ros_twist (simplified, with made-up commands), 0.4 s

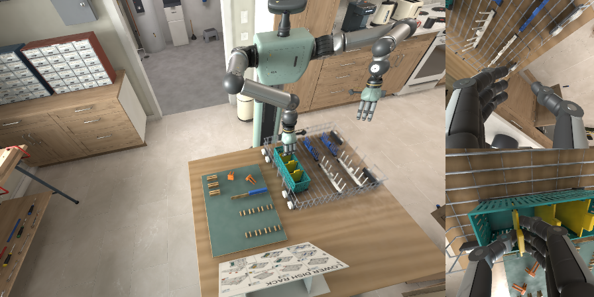R 515 -42 129, 18 4 -98, 97 15 18, 0, tips 0 -10 144, 23 6 147, 0 6 147, -23 7 146. L 471 343 300, 28 1 -96, -73 64 -21, 35, tips 0 27 145, 23 -26 146, 0 -26 146, -23 -26 147. Base. Camera 1220 -365 1014, -66 -3 -75, 6 99 -10

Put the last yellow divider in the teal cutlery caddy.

right_twist: {linear: {x: -0.001, y: -0.002, z: -0.038}, angular: {x: 0.00, y: 0.00, z: 0.00}}
right_gripper: {position: 0.000}
right_thumb: {thumb_x: 0.000, thumb_y: 0.000, thumb_z: 0.000}
right_index: {index_x: 0.000, index_y: 0.000, index_z: 0.000}
right_middle: {middle_x: 0.000, middle_y: 0.000, middle_z: 0.000}
right_ring: {ring_x: 0.000, ring_y: 0.000, ring_z: 0.000}
left_twist: {linear: {x: 0.000, y: 0.000, z: 0.000}, angular: {x: 0.00, y: 0.00, z: 0.00}}
left_gripper: {position: 0.036}
left_thumb: {thumb_x: 0.000, thumb_y: 0.000, thumb_z: 0.000}
left_index: {index_x: 0.000, index_y: 0.000, index_z: 0.000}
left_middle: {middle_x: 0.000, middle_y: 0.000, middle_z: 0.000}
left_ring: {ring_x: 0.000, ring_y: 0.000, ring_z: 0.000}
cmd_vel: {linear: {x: 0.000, y: 0.000}, angular: {z: 0.000}}
